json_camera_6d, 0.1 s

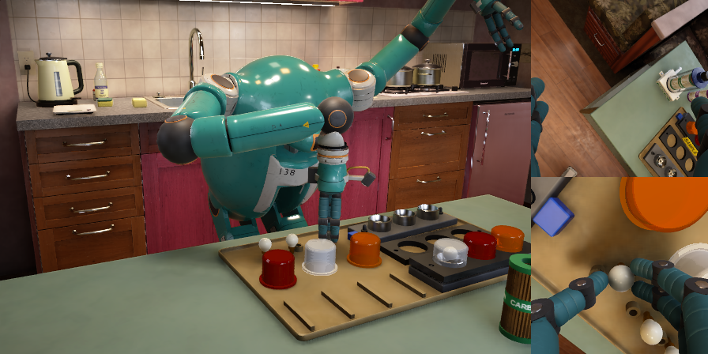R 129 110 982, 0 96 28, -17 27 -95, 20, tips 0 -19 145, 12 17 146, -12 18 146. L 657 -379 1298, 46 86 -19, -25 -8 -96, 126, tips 0 75 145, 12 -74 147, -12 -74 147. Base. Camera 418, 1 -96 -27
{"right": {"position": [0.129, 0.110, 0.982], "rotation": [0.986, 0.050, -0.161, -0.169, 0.272, -0.947], "gripper": 0.020, "thumb": [0.000, -0.019, 0.145], "index": [0.012, 0.017, 0.146], "middle": [-0.012, 0.018, 0.146]}, "left": {"position": [0.657, -0.379, 1.298], "rotation": [0.849, -0.496, -0.182, -0.253, -0.079, -0.964], "gripper": 0.126, "thumb": [0.000, 0.075, 0.145], "index": [0.012, -0.074, 0.147], "middle": [-0.012, -0.074, 0.147]}, "base": [0.000, 0.000, 0.000]}

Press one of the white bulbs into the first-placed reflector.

{"right": {"position": [0.129, 0.110, 0.981], "rotation": [0.986, 0.051, -0.162, -0.169, 0.271, -0.947], "gripper": 0.011, "thumb": [0.000, -0.016, 0.145], "index": [0.012, 0.014, 0.146], "middle": [-0.012, 0.015, 0.146]}, "left": {"position": [0.657, -0.379, 1.298], "rotation": [0.849, -0.496, -0.182, -0.253, -0.079, -0.964], "gripper": 0.126, "thumb": [0.000, 0.075, 0.145], "index": [0.012, -0.074, 0.147], "middle": [-0.012, -0.074, 0.147]}, "base": [0.000, 0.000, 0.000]}
